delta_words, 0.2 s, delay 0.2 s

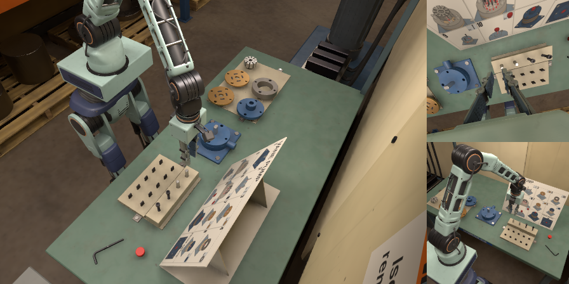R -39 783 571, 1 100 1, -53 1 -85, 25. Base. Camera 924, 3 78 62, 100 -4 0

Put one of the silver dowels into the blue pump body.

R left 5 down 33 near 15 tipnear 1 B500500500
